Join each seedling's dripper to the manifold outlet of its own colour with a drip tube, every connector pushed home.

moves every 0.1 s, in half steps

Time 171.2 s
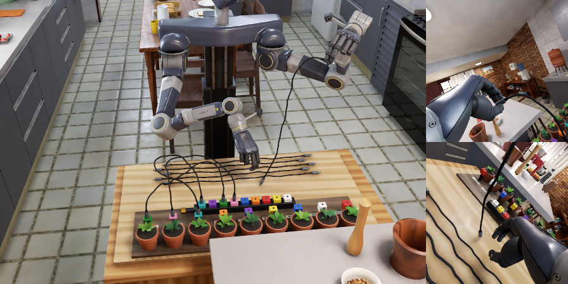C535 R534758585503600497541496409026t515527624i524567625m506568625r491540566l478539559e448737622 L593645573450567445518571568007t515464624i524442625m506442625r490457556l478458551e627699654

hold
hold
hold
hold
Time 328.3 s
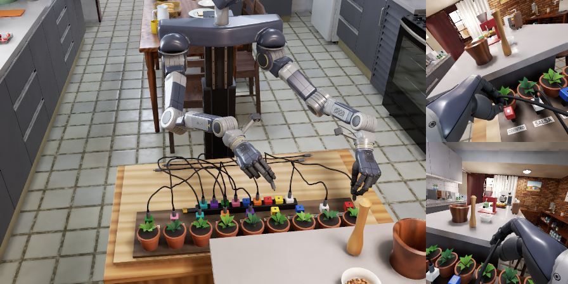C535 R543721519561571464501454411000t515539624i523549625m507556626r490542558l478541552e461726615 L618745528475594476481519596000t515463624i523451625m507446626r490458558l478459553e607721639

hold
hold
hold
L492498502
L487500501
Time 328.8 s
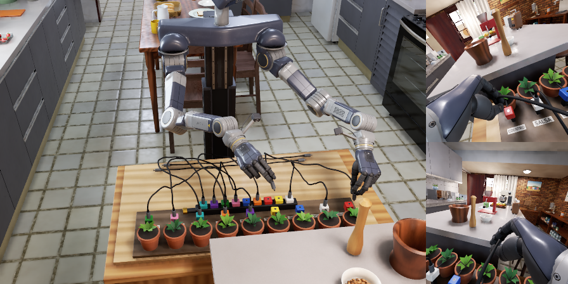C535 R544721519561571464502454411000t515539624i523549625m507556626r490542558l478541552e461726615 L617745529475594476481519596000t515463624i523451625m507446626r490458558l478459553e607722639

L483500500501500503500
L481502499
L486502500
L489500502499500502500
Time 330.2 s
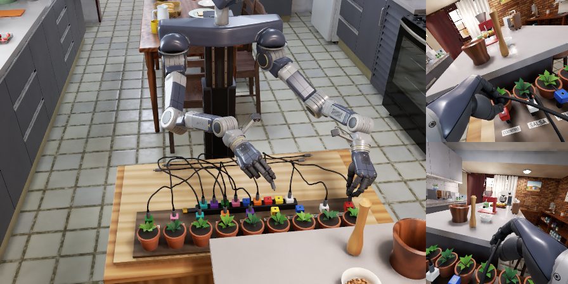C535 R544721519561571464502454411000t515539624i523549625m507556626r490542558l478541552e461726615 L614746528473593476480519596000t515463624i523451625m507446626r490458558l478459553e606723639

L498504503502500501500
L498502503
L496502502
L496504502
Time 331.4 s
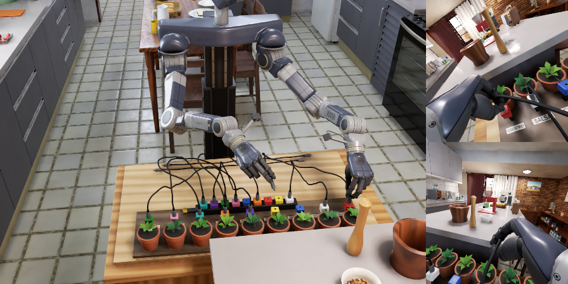C535 R543721519561571464501454411000t515539624i523549625m507556626r490542558l478541552e461726615 L614748528486596476483521596000t516462624i523451625m507445626r490458558l478459553e606725640

L498512506504500473500
L498512506503500478500e503500502
hold
hold
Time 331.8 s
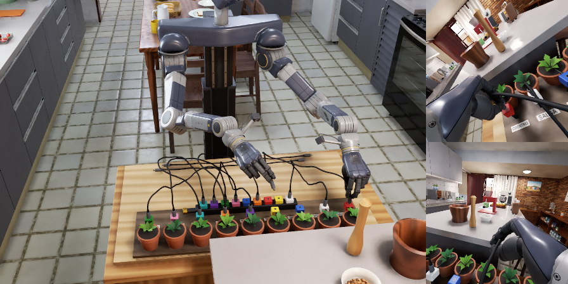C535 R543721519561571464501454411000t515539624i523549625m507556626r490542558l478541552e461726615 L614748529501597477487523596000t516461623i523451625m507444626r490458558l478459553e607726641

L502510504501500498500
hold
hold
L502512504
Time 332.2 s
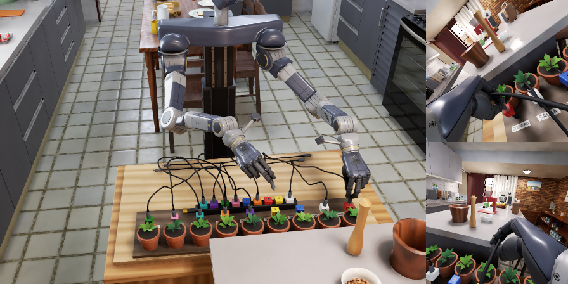C535 R543721519561571464501454411000t515539624i523549625m507556626r490542558l478541552e461726615 L614749529501597476487524596000t516461623i523451625m507445626r490458558l478459553e607726641

L504514505t500492498i499503499m499507497r499499499l500499499
L503520507r499499498
L503528507i499504499
R500500500 L502532504m499508496r500499499l500500499
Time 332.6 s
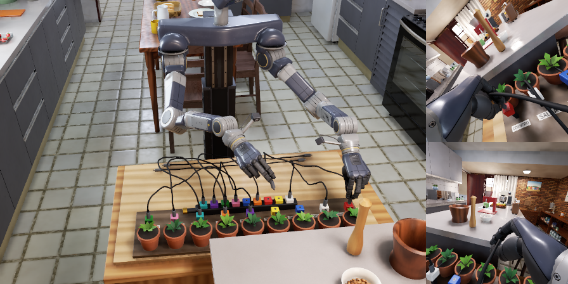C535 R543721519561571464501454411000t515539624i523549625m507556626r490542558l478541552e461726615 L614749529501597476487524596000t516459623i524451625m507444627r490458557l478458552e607726642

L502538504504498501500
L501542503
L501544503
L502542504
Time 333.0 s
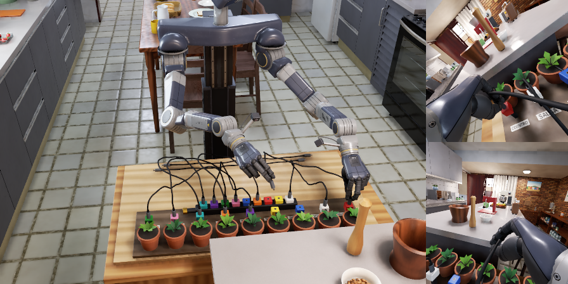C535 R543721519561571464501454411000t515539624i523549625m507556626r490542558l478541552e461726615 L614751529502597475487525596000t516459623i524451625m507443626r490457556l478458551e606727642

hold
hold
hold
hold
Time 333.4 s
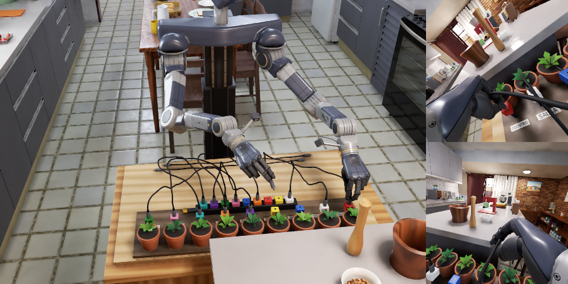C535 R543721519561571464501454411000t515539624i523549625m507556626r490542558l478541552e461725615 L614751529502597475487525596000t516458623i524451625m507443626r490457556l478458551e606727642

hold
hold
R502500501502500501500 L502530504
R503502507502500504500 L502524504504500501500
R505502513503502507500 L502512504
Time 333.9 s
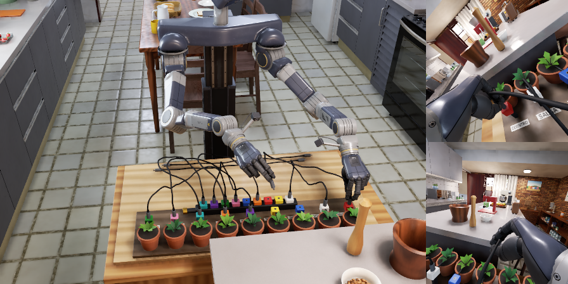C535 R543721520561571465502454411000t515539624i523549625m507556626r490542558l478541552e461725615 L614751529502597476487524596000t516459623i524451625m507443626r490457556l478458551e606727642

R506504519503502509500 L502500504502500501500
R507504529507502512500 L501494503500498500500t500496499i499501499m499507497r500501502l501500501
R505502535507504514500 L499490504t499501500i500496500m500502498r500504504l501501503
R506502541506504516500e502490497 L499490504498500499500t499507500i501487501m500495499r500502508l501503506
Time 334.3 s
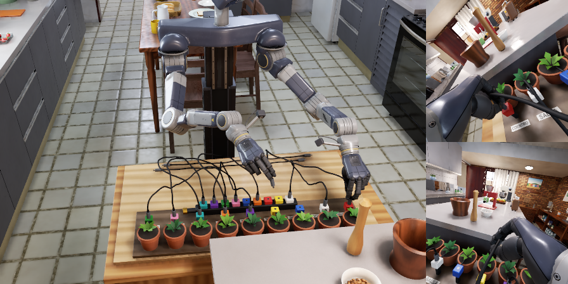C535 R544723524554577466503458409000t515539624i523549625m507556626r490542558l478541552e462726615 L614750529502597476486524596000t516460624i524451625m506444626r490458557l478458552e607727642

R505504542508502517500 L499490504t499504500i500492500m500498499r500501507l501502507
R503504541508504517500 L499492504t499510501i500489500m500491500
R506504541508504517500 L504494505t500505501i500496500m500496500r500500502l500500502
R507504539508504517500 L514488505t500507500i500493500m500493500r500500501l500500501
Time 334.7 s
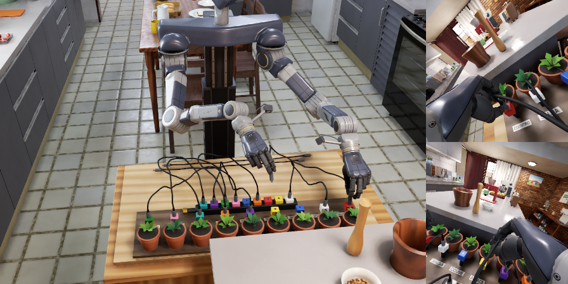C535 R546724533543585469506463407000t515539624i523549625m507556626r490542558l478541552e463724614 L615749529502597476487524596015t515468624i524438625m506438625r490460565l479461559e607727642

R507506539510504517500 L521480505502500501500t500503500i500497500m500497500
R507510536509504516500 L521464505506500502500t500504500i500495500m500496500
R503516531508504513500 L519448504512500501500t500503500m500497500
R502524526508506510500 L513432502512500501500t500503500i500497500m500497500
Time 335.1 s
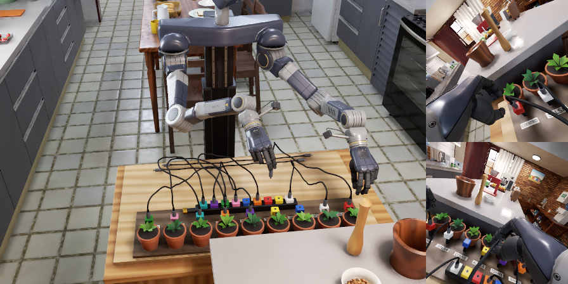C535 R547727541531592474507471405000t515539624i523549625m507556626r490542558l478541552e466722614 L621742530501598480486520597026t515473624i524432626m506432625r490460566l479461559e609720639

R501532520508506506500 L511424502510500500500t500503500i500497500m500497500
R498540513506508502500 L509420504506500502500
R499546509506508499500 L507424505501502503500t500502500
R499546504506508499500e503512507 L499442502494506508500
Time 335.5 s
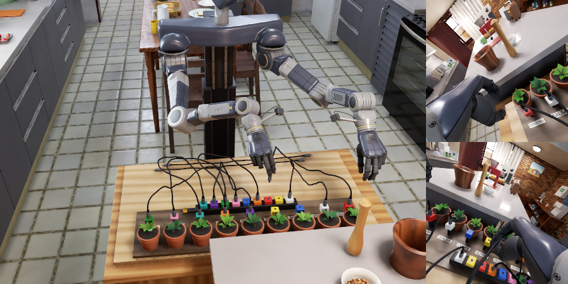C535 R548736544527593477502476403000t515539624i523549625m507556626r490542558l478541552e468726616 L623725530500599484487515598031t515476624i524430626m506430625r490460566l479461559e609708635

R499540502504508498500 L488464499490508515500t501500500i500501500m500501500
R497536501504508498500 L478484500484510523500t500499500e506512509
R496532502504506498500 L472498498480512525500m499500500
R496526502501506498500 L471504497479514527500t500499500i500501500m500501500
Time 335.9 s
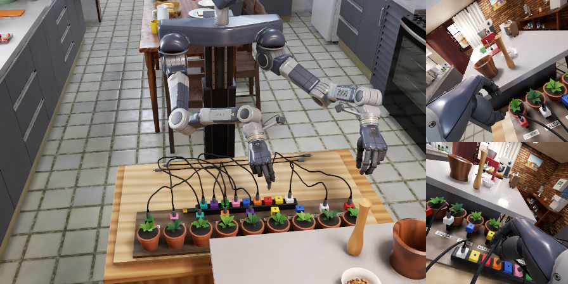C535 R548744544527594479496479402000t515539624i523549625m507556626r490542558l478541552e468728617 L619721529483595475491524597030t515476624i524430626m506430625r490460566l479461559e610710636

R498522503501504498500 L468504497479514527500m501500500
R499520502503504499500 L468504497479514527500t500495499i499503499m500502499r500500499l500500499
R497518501503504499500 L468502497479514527500t500498500i500502500m500502500r500500501l501500500
R498516503501504498500 L469504496481514528500t500497500i500502500r500500499l501500500
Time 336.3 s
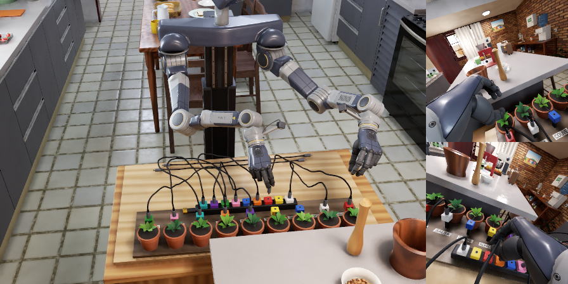C535 R548749544527594479493480402000t515539624i523549625m507556626r490542558l478541552e469730618 L611722527461585464495538593025t515473624i523433625m506432625r490460566l479461559e608717638

R498512503 L473504496483512525500t500501500i500500501r500500501l500500501
R498508503 L478502500488508518500t500501500
R497504501 L484500502490506510500
R496500502501502498500 L491500503494502505500i500500499
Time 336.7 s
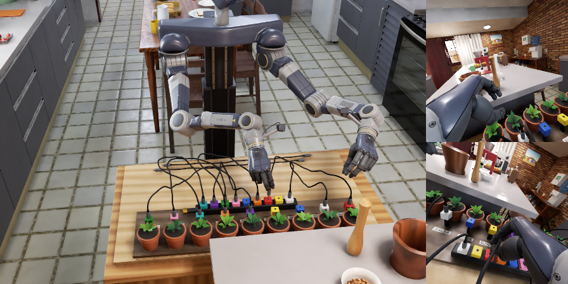C535 R548751544527594479492481402000t515539624i523549625m507556626r490542558l478541552e469731619 L607722526447574459496546589026t515473624i524433626m506433625r490460566l479461560e605721637

R498498503
R498498503500500500500 L498496503500500500500
R499498502
hold
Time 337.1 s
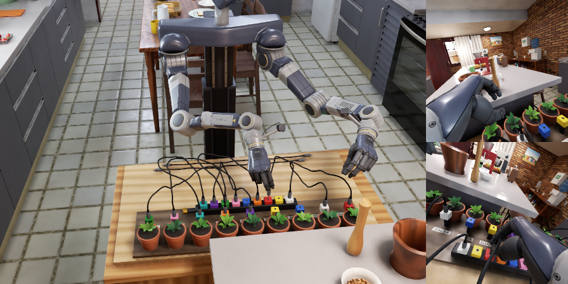C535 R548751544527594479491481402000t515539624i523549625m507556626r490542558l478541552e469731619 L607722526446573458495547588026t515474624i524433625m506433625r490460566l479461560e605722637

L496498502
R497500501501500496500
R496504499503500492500
R496506499
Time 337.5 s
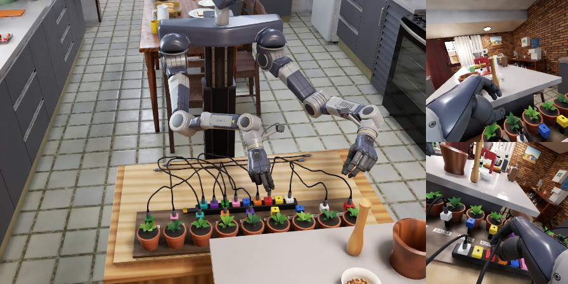C535 R548752543530593480491482402000t515539624i523549625m507556626r490542558l478541552e469732619 L607722526446574458495547588026t515474624i524433625m506433625r490460566l479461560e605722637

R499506502
R498504503
R498504503
R498506503
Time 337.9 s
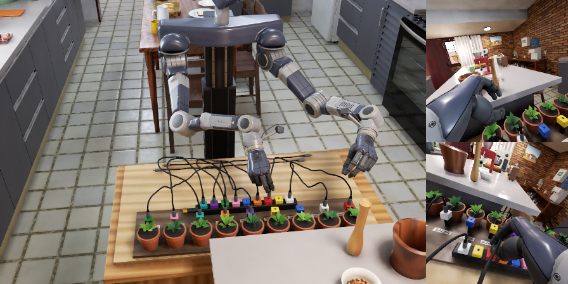C535 R548753543530593480490483402000t515539624i523549625m507556626r490542558l478541552e469732619 L607722526447574458495547588026t515474624i524433625m506433625r490460566l479461560e605722637

R498508503
R496508502
R497508501
hold
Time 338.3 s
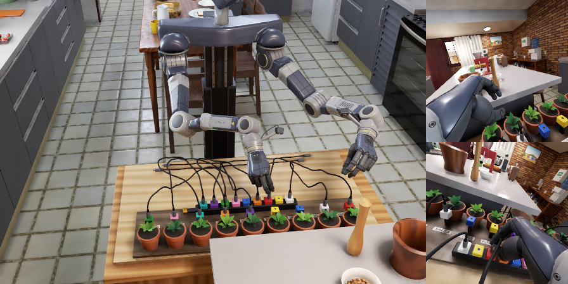C535 R548754543531593480491482402000t515540624i523550625m507556626r490542557l478541552e469733620 L607722526447574458495547588026t515474624i524433625m506433625r490460566l479461560e605722637

R498508503501500503500
R499508502499500512500
R501508503500500522500
R501510503499500526500
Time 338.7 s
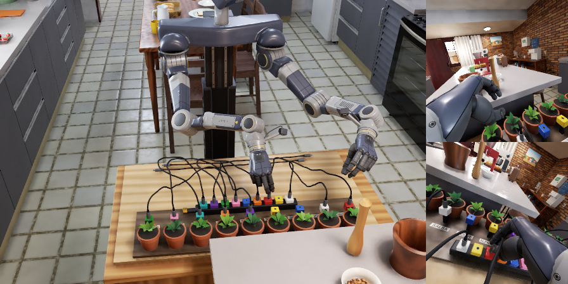C535 R548754543523595479492481402000t516540624i523550625m507556626r490542558l478541552e471731619 L606722526447574458495547588026t515474624i524433625m506433625r490460566l479461560e605721637

R499512504498500528500
R499512504498500528500e529474493
R498514503498502528500e528474495
R494514501499502519500
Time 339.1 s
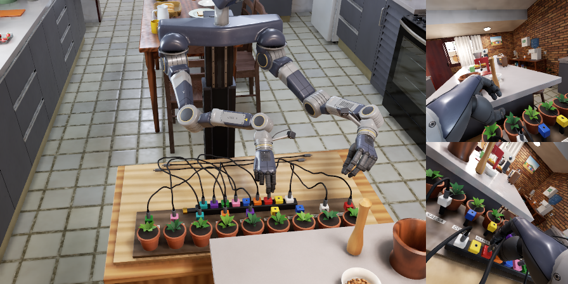C535 R548755544503597477497477403000t516541623i523550625m507557626r490542557l478541552e477725617 L607722526447573458495547588026t515474624i524433625m506433625r490460566l479461560e605722637

R494512501
hold
hold
hold
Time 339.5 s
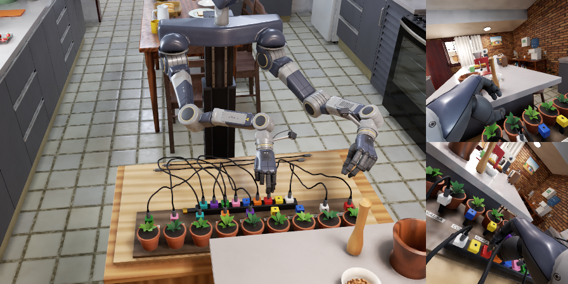C535 R548755544501597477497477403000t516541623i523550625m507557626r490542558l478541552e478725617 L606722526447574458495547588026t515474624i524433625m506433625r490460566l479461560e605722637

hold
hold
hold
hold
R494514501t500508498i499497499m499492497r500501499
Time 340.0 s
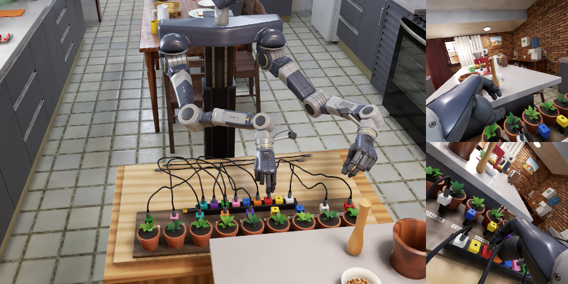C535 R548755544501597477497477403000t516541623i523550625m507557626r490542557l478541552e478725617 L607722526447573458495547588026t515474624i524433625m506433625r490460566l479461560e605722637

R494516501
R495520504l500501499
R495526504i499496498r500500499
R494532501
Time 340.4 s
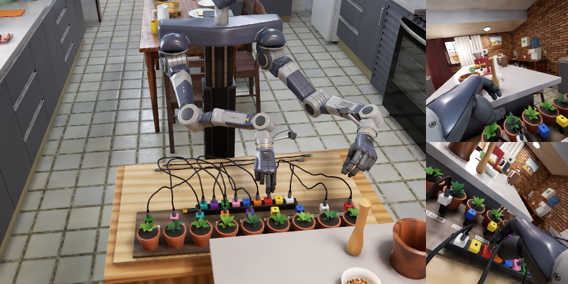C535 R548755544502597476497476403000t516543623i524551625m506558627r490543556l478542551e478725617 L606722526447573458495547588026t515474624i524433625m506433625r490460566l479461560e605721637

R494538501
R493540503
R493542503
R494534501
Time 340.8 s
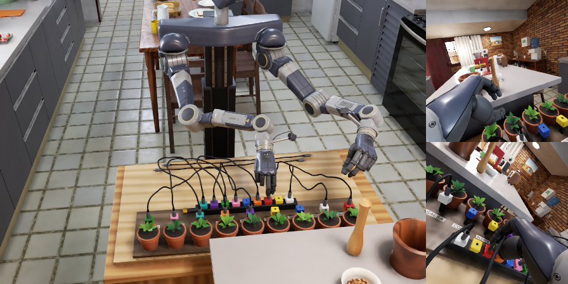C535 R548757544502597475497475403000t516544623i524552625m506559627r490543556l478542551e478726618 L606722526447573458495547588026t515474624i524433625m506433625r490460566l479461560e605721637

hold
Rt499503499i499496499m500492497
Rr500500501l501499501
hold
R492532504r500499502l501499502
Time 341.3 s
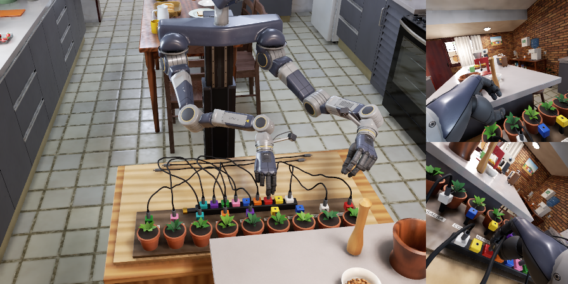C535 R548757544502597475497475403000t516544623i524552626m506559626r490542557l479541552e478726618 L606722526447573458495547588026t515474624i524433625m506433625r490460566l479461560e605721637

R491534506
R492528504
R492530504
R492532504
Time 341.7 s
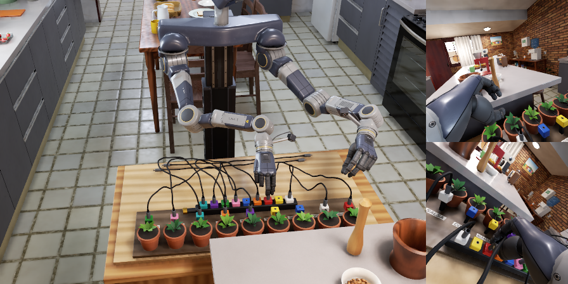C535 R548758544502597475497475403000t516544623i524552626m506559626r490542558l479541553e477726618 L606722526447573458495547588026t515474624i524433625m506433625r490460566l479461560e605721637

hold
R493532503
hold
hold
R493526503
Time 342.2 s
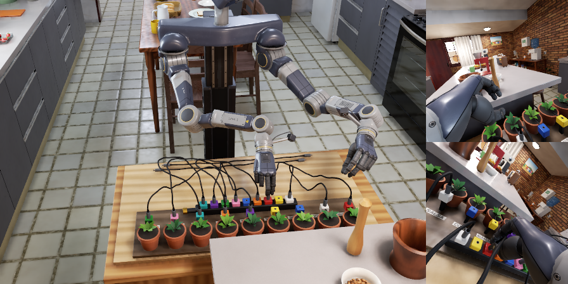C535 R548758544502597475497475403000t516544623i524552626m506559626r490542558l479541553e477727618 L606722526447573458495547588026t515474624i524433625m506433625r490460566l479461560e605721637

R494520505504500501500
R494510505503500499500
R495498507500500500500r500500501l500500501
R495494507t499501500i499499499m500493498r500500502
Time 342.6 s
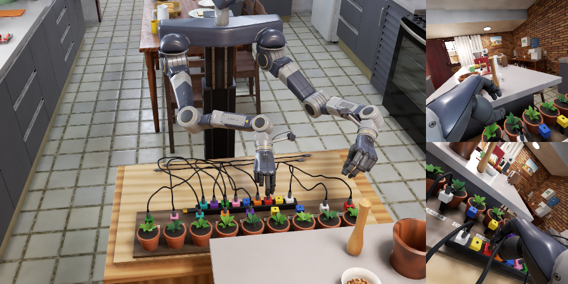C535 R547757545502597475497475403000t516543623i524551625m506559627r490542559l479541554e476727618 L607722525446574458495547588026t515474624i524433625m506433625r490460566l479461560e605721637

R495492507t499496501i500503500m500497498l501498503
R495492507t499489501i501511500m500503498r500497504l501498504
R497492505t499493501i500507501m500499498r500497504
R493490503t500489500i500513500m500507498l500500502
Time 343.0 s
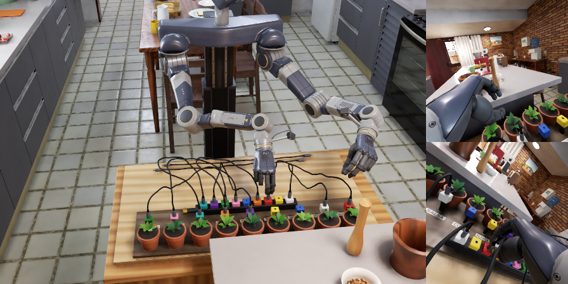C535 R547756545502597475497475403010t515535624i524560626m506560626r490539564l479539557e476727618 L607722526447574458495547588026t515474624i524433625m506433625r490460566l479461560e605722637

R489486502t500496500i499504500m500503499r500500502l500500502
R480476501503500499500t500492500i500507500m500508500
R476462500507500500500t500496500i500502500m500503501r500501501
R477444501512500501500t500495500i500504500m500504501
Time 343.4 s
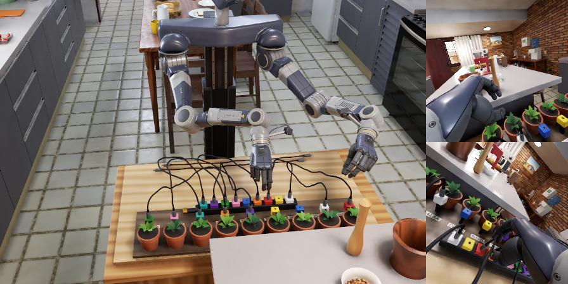C535 R543750545502598479497479402025t515527624i524567626m506567625r491539565l479539559e474726617 L607722526447574458495547588026t515474624i524433625m506433625r490460566l479461560e605722637

R482430502513500502500t500497500i500503500r500501501
R486420503509500501500t500497500m500502500e508450481
R487414501504500501500t500497500i500502500m500502500e507448483
R484414502503500499500t500498500e507452486
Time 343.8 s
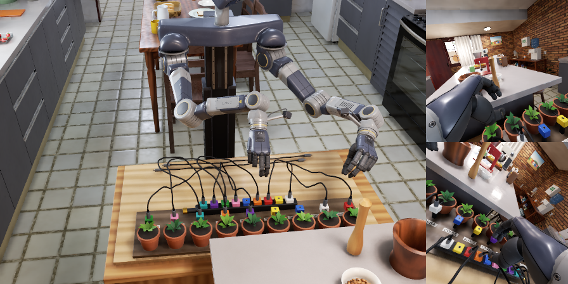C535 R541732545501599485497485401031t515524624i524570626m506570626r491540566l479539559e475716613 L607722526447574458495547588026t515474624i524433625m506433625r490460566l479461560e605721637

R486420503i500501500e508456488
R491440503i500501500m500501500
R493462503
R496482502
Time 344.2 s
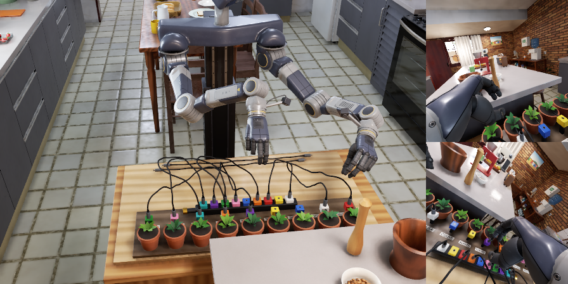C535 R539721545501599485497485401033t515523624i524571626m506571626r491540566l479539559e476709611 L607722526447574458495547588026t515474624i524433625m506433625r490460566l479461560e605722637

hold
hold
hold
R494498515501496498500 L494502520502500497500t500498500m500501500r500500499l500500499
R490496532504492498500t500501500i500499500m500499500 L492506540506498495500t501493499i500502500m500503499r500500497l500500498
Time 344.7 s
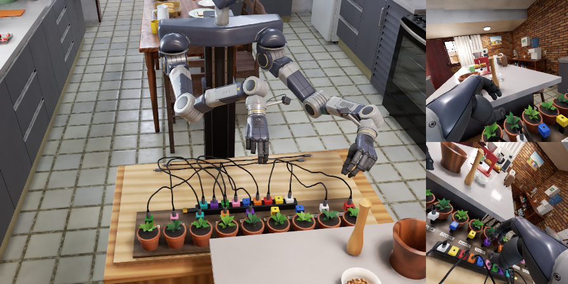C535 R539721546502599486498486401033t515523624i524571626m506571626r491540566l479539559e475709611 L606722527447574459496546589025t515473624i524433625m506433625r490460566l478461560e605723638

R484494555507486493500 L490514568510496490500t500499500i500499500m500501500r500500499l501500500
R480492576511480491500 L485518589512496486500t500496499i500502500m500502499r500500499l501500499
R476492588512476489500t500505499i500497499m500497499r499500499e459534503 L483524602516496484500t500501500i500499500m500500501r500500501l500500501e518554566
R477494591512474489500t500502500i500497500m500498500r499500500e461532505 L484526605518496484500t500496500i500502500m500502500r500500499l500500499
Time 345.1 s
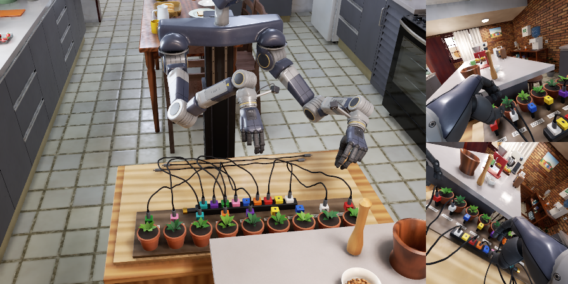C535 R536719561509599493511492401029t515525624i524569625m506569625r490540566l479539559e467716612 L605727544456582464497539592019t515469623i524434625m506435625r490460565l479461559e608735651

R479498592514476490500t500503500i500498500m500498500 L484530605517496485500t500502500i500499500m500499500r500500501l500500501
R482506590513478492500t500500501 L485536601516496484500t500497500i500502500m500502500r500500499l500500499
R487524583507480497500t500503499i500498499m500497499 L486544599517496482500t500501500i500499500m500500501r500500501l500500501
R490544575503484502500t500499500i500499500m500499500 L485548596518496484500t500496500i500502500m500502500r500500499l500500499
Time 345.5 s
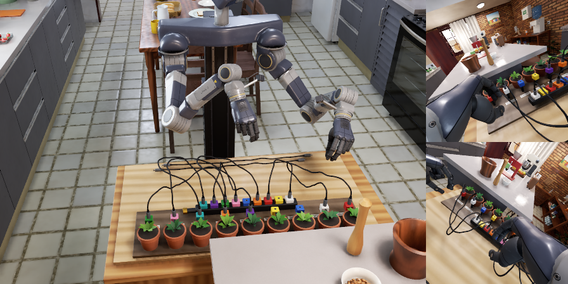C535 R533721580515599502527498404024t515527624i524567625m506567625r490540566l479539559e462725615 L602735567468591472497528596017t516468624i524434625m506436625r490460565l478461559e608746664

R495560572501490506500i500501500 L485550596518496484500t500501500i500499500m500500499r500500501l500500501
R497570565498492506500m500501500 L485552596517496482500t499502501i500502501m500501500r500500501
R498574564495494507500m500501500e480550533 L486554595517496482500e471538557
R498572564495494507500 L486554595518496484500i500502500e465536556
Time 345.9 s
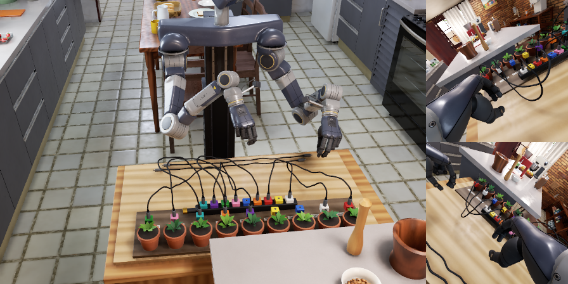C535 R532736595511599501534498406026t515526624i524568625m506567625r490540566l479539559e458737621 L600747587481597482495517598018t515469624i524435626m506437625r490460566l478461560e601755677

R498572564495492507500 L486552595518496484500e453536555
R499572562495492507500 L485552594517496482500i500501500e440536553
R498568559495494507500 L486552592517496482500i500501500
R499560555497494505500 L488548586516496484500
